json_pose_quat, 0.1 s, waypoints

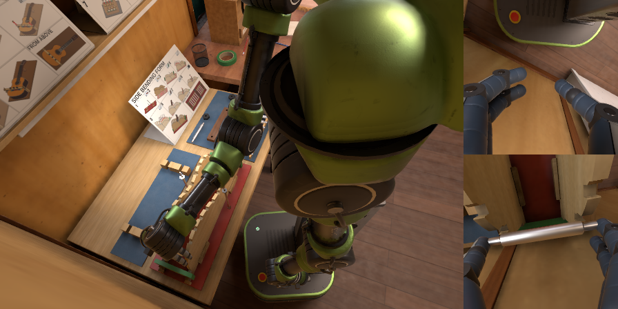R 450 154 984, 0 -1 -100, -88 48 0, 124, tips 0 -71 146, 12 71 147, -12 68 148. L 35 221 661, 0 0 -100, -100 0 0, 34, tips 0 26 146, 12 -25 147, -12 -25 147. Base. Camera 167 391 1846, 6 -56 -83, -99 4 -10
{"right": {"position": [0.450, 0.154, 0.984], "rotation": [0.001, 0.510, -0.860, 0.003], "gripper": 0.124, "thumb": [0.000, -0.071, 0.146], "index": [0.012, 0.071, 0.147], "middle": [-0.012, 0.068, 0.148]}, "left": {"position": [0.035, 0.221, 0.661], "rotation": [0.000, 0.707, -0.707, -0.001], "gripper": 0.034, "thumb": [0.000, 0.026, 0.146], "index": [0.012, -0.025, 0.147], "middle": [-0.012, -0.025, 0.147]}, "base": [0.000, 0.000, 0.000]}

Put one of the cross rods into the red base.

{"right": {"position": [0.450, 0.152, 0.978], "rotation": [0.001, 0.505, -0.863, 0.003], "gripper": 0.107, "thumb": [0.000, -0.062, 0.147], "index": [0.012, 0.061, 0.149], "middle": [-0.012, 0.063, 0.149]}, "left": {"position": [0.035, 0.220, 0.661], "rotation": [0.000, 0.705, -0.709, -0.003]}, "base": [0.000, -0.001, 0.000]}
